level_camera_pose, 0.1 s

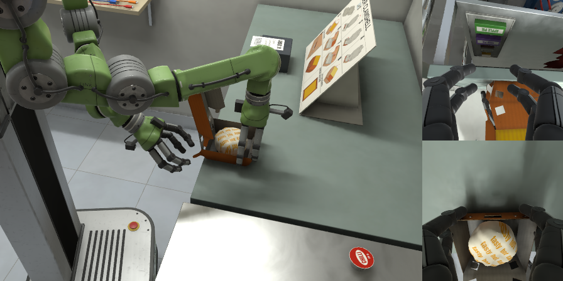R 132 731 780, 0 100 0, -24 0 -97, 79, tips 18 -46 143, 18 49 146, -18 75 146, -18 -74 147. L -49 757 755, 77 64 -8, 11 0 99, 52, tips 18 34 146, 18 -34 146, -18 -34 146, -18 34 146. Base. Camera 1616, 2 68 73, 100 -3 0
R533683445500600500476500403079t500500500i500500500m500500500r500500500 L488689439577564492511500599052t500500500i500500500m500500500r500500500 B500500500

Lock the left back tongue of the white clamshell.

R533683445500600500476500403080m500486505r500515505 L492689439576564492511500599052
